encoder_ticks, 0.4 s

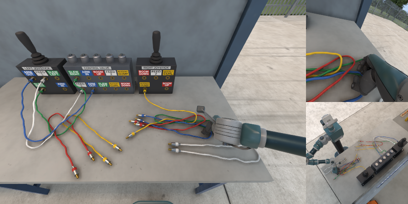R joints 89 76 -115 134 -149 74 -57, 440 -265 -4, 17 19 -97, 71 -70 -2, 8, tips 17 30 106, 18 63 108, 6 44 74, -10 40 66, -22 39 59. Torso joints 661. Base. Head 0 47. Camera 132 -5 522, 68 0 -73, 0 -100 0
3057,2914,740,3573,348,2890,1403,8,17,30,106,18,63,108,6,44,74,-10,40,66,-22,39,59,661,0,0,2048,2048,2583

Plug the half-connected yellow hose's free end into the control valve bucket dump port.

3058,2914,741,3573,349,2890,1402,1,17,34,106,18,55,108,6,43,74,-10,40,66,-21,39,59,661,0,0,2048,2048,2583
